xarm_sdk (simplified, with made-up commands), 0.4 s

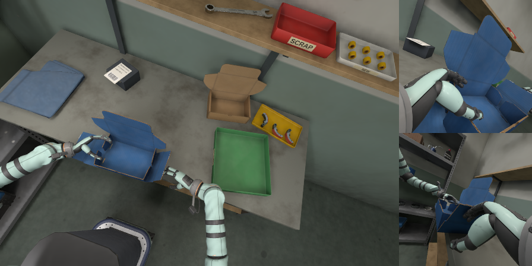R 473 -186 930, -16 66 -74, 50 70 51, 55, tips 13 6 104, 18 73 106, 4 73 105. L 502 110 923, 0 -97 -24, -100 2 -8, 65, tips 13 0 105, 18 -78 106, 3 -78 106. Base. Camera 329 -245 1757, 43 0 -90, 32 -94 15
right.set_servo_cartesian([473.0, -185.9, 930.0, 145.2, -26.3, 161.4])
right.set_gripper_position(580)
right.move_thumb(12.6, 5.6, 104.2)
right.move_index(17.8, 72.9, 105.6)
right.move_middle(3.6, 73.3, 105.4)
left.set_servo_cartesian([501.9, 110.1, 922.9, -161.8, -75.3, -108.6])
left.set_gripper_position(685)
left.move_thumb(12.6, -0.3, 104.9)
left.move_index(17.6, -77.7, 105.5)
left.move_middle(3.4, -78.1, 105.7)
base.move(0.0, 0.0, 0.0)

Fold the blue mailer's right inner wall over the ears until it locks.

right.set_servo_cartesian([486.4, -136.4, 947.7, 138.1, -13.5, 170.8])
right.set_gripper_position(578)
right.move_thumb(13.1, 6.0, 105.0)
right.move_index(17.9, 73.2, 105.6)
right.move_middle(3.6, 73.5, 105.4)
left.set_servo_cartesian([502.8, 110.7, 919.3, -164.2, -75.7, -106.4])
left.set_gripper_position(672)
left.move_thumb(11.6, -1.3, 103.9)
left.move_index(17.5, -78.1, 105.4)
left.move_middle(0.4, -78.1, 104.7)
